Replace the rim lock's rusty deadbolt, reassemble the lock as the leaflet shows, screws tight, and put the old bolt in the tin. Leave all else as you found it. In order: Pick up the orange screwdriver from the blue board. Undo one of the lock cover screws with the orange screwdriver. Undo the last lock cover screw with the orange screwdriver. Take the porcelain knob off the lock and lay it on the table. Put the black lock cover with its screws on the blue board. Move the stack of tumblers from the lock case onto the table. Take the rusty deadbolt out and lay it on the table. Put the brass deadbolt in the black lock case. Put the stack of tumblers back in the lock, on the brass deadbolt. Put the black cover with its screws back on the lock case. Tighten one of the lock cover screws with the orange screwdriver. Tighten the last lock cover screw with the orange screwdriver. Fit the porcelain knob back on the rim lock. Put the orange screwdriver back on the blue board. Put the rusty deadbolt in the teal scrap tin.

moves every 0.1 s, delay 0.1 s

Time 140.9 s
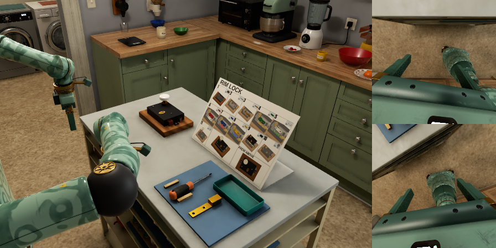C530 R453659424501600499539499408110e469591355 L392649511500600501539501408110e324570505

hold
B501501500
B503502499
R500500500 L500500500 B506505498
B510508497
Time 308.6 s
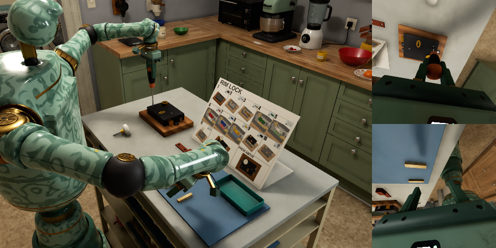C530 R493673444450582529450500413070e468607383 L461638597500600500460500592028e390593608

L499503500500555499500
L499503500500534500500
L500503500500513500500
hold
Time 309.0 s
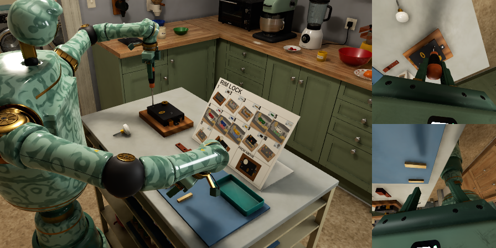C530 R493673444450582529450500413070e468607383 L461638597500600500522500598028e390593608

hold
L499500501500497500500
L498497501500490500500
L499497501500471500500
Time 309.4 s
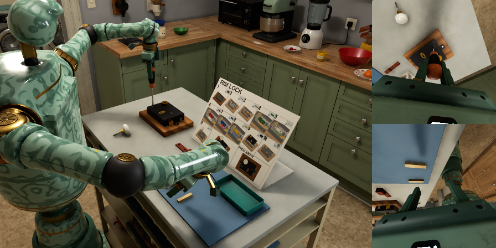C530 R493673444450582529450500413070e468607383 L461638597500600500518500598028e389593608

L499498500501453501500e501500501
L499499500501445501500
L499500500500443500500
L500500500500443500500
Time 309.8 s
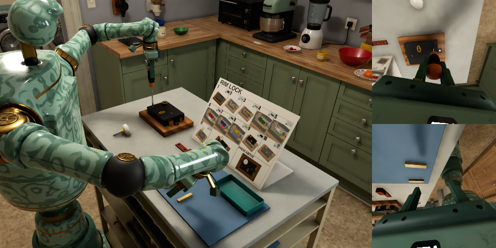C530 R493673444450582529450500413070e468606383 L460637597500600500450500587028e389593608

L499499500500444501500
L499499500500444501500
L499499500500444500500e500502501
L499499500500444500500
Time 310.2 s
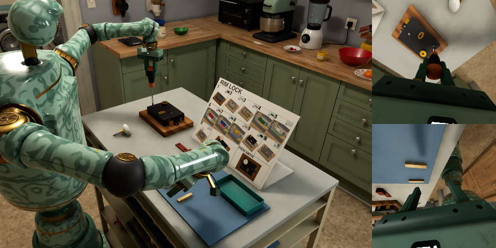C530 R493673444450582529450500413070e468606383 L460637597500600500402500519028e389593608

L499500500500443501500
L500499500500443501500
L499499500500444501500
L499499499500444500500
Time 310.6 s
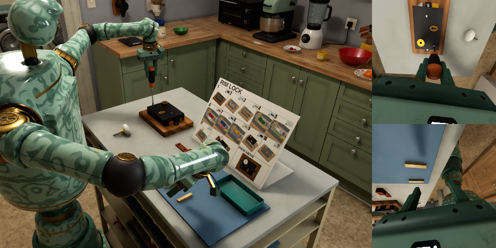C530 R493673444450582529450500413070e468606383 L460637597500600500422500437028e389592608

L499499499500443500500
L499499499500444501500e500502501
L500499499500444501500
L500500500500443501500
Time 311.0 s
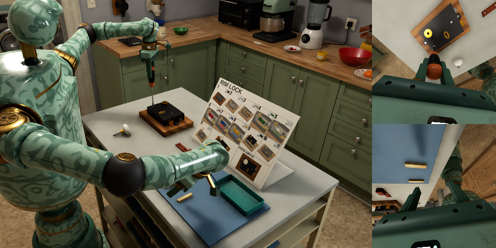C530 R493673444450582529450500413070e468606383 L460637597500600500497500400028e389592608

L500499500500444500500
L499500499500444500500
L499500499500443500500
L500499499500443501500
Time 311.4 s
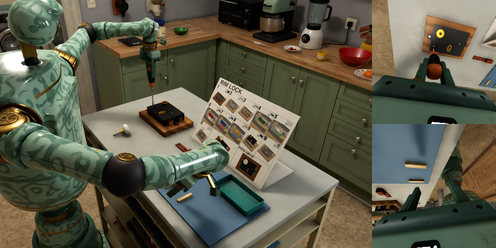C530 R493673444450582529450500413070e468606383 L460638597500600500574500433028e389591608

L500499499500448501500
L500502500501468500500
L499504500500493500500
L499504501500523500500
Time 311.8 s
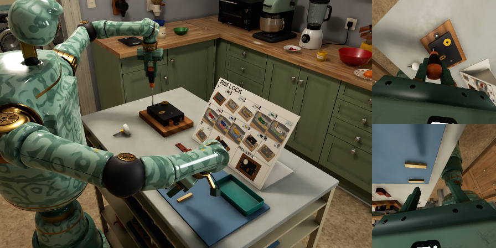C530 R493673444450582529450500413070e468606383 L460638597500600500599500486028e389589607

L499503500500546500500e500507501
L499503501500556500500
L499503501500558500500
L499503501500558499500
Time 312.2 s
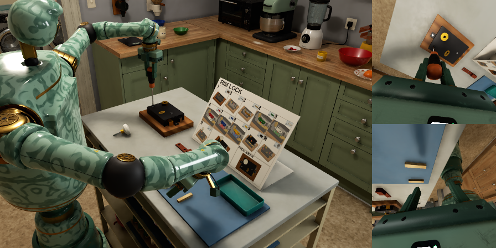C530 R493673444450582529450500413070e468607383 L460638597500600500569500428028e389591608

L499503501500559499500
L500503501500559500500
L500503501500559500500
L499503501500559499500
